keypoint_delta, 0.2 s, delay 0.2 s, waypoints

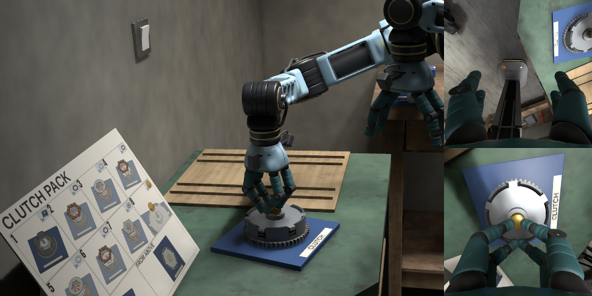R 53 539 1198, 1 100 1, 79 0 -61, 8, tips 18 -13 131, 19 12 131, -19 6 129, -19 -6 129. L 302 379 1109, 0 100 0, -72 0 70, 112, tips 19 66 131, 19 -66 131, -19 -66 131, -19 66 131. Base. Camera 628, -3 33 95, 100 8 0

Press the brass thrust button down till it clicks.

R510448507469500523528500479t500477500i500524500m500530502r500470502 L497500500 B500500500
